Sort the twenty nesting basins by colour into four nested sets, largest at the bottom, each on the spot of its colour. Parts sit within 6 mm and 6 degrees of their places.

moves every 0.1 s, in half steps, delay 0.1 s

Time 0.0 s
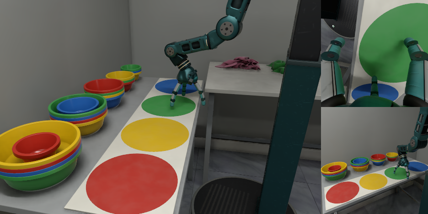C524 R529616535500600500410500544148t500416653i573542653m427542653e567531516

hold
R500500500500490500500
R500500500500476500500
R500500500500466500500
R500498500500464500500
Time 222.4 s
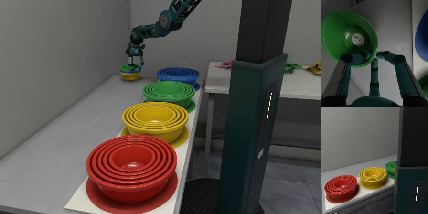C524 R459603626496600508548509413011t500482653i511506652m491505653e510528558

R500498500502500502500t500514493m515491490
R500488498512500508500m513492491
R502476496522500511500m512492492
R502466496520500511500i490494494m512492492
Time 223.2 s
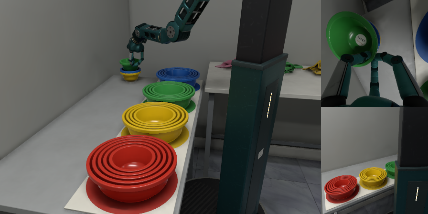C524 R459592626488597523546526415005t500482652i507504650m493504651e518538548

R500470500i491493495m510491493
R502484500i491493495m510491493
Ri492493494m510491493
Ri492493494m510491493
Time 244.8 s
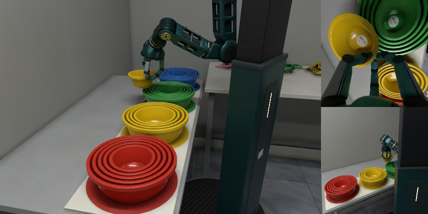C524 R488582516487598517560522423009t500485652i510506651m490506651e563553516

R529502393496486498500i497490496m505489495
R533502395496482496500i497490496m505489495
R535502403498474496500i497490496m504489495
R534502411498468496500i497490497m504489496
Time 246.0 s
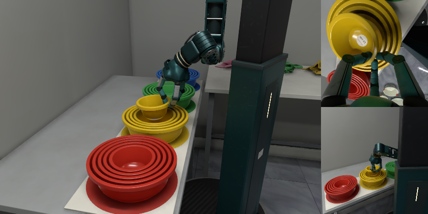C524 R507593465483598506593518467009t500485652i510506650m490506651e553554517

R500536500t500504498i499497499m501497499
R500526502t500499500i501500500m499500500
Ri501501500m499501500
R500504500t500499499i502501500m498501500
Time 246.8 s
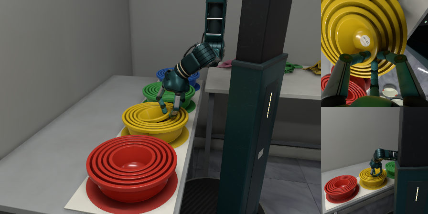C524 R507599465484599506593517468022t500478652i516509651m485509651e553554519

Rt500499500i503502501m497502501
Ri502501501m498501501
hold
R500496500
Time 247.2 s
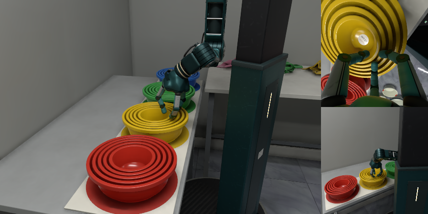C524 R507599465484599506593517468027t500477652i519511652m482511652e553554519

R500480500500498498500
R498458500t500498500i503502500m497502500
R494434500498498496500t500492500i508505500m492505500
R488418502498498494500t500487500i512507500m488507500
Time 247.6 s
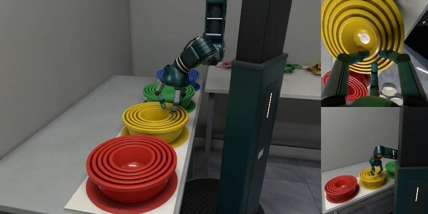C524 R506590465485599505594515469033t500475652i522512652m479512652e553554517

R480412505498494492500t500484500i515508500m485509500
R472410507498490490500t500483500i516509500m484509500
R456416509500484490500t500483500i516509500m484509500
R442426512500480490500t500482500i516509500m484509500
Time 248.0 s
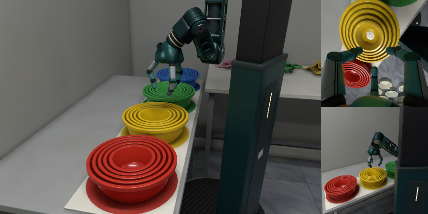C524 R502573466491600502596509474070t500456652i537522652m463522652e550554510

R432444514500478490500t500482500i516509500m484509500
R428462516500476492500t500484500i515508500m485508500
R438480516500478494500
R452492513500482496500
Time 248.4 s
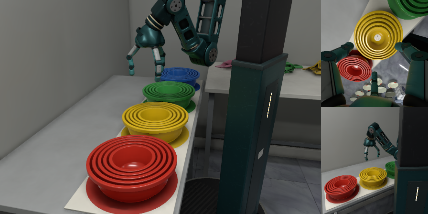C524 R486562470499600500600501493117t500433652i558533653m442533653e537553499

R474496507
hold
R502500500
hold
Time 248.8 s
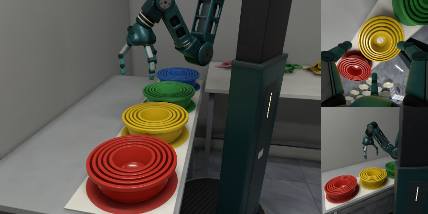C524 R482561471500600500600500497120t500432652i559534652m441534653e535552498

hold
hold
hold
hold
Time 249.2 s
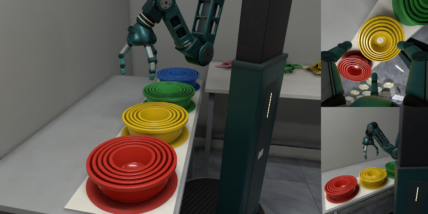C524 R482561471500600500600500497120t500432652i559534652m441534653e535552498

hold
hold
hold
hold
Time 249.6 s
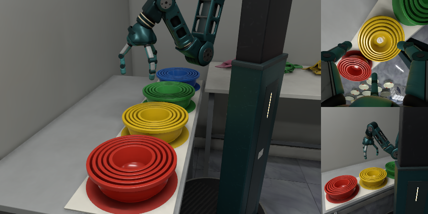C524 R483561471500600500600500497120t500432652i559534652m441534653e535552498

hold
hold
hold
hold
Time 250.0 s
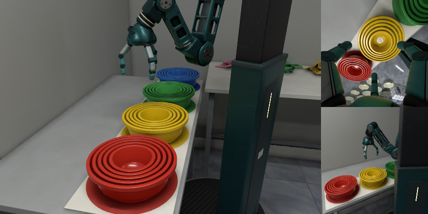C524 R483561471500600500600500497120t500432652i559534652m441534653e535552498

done
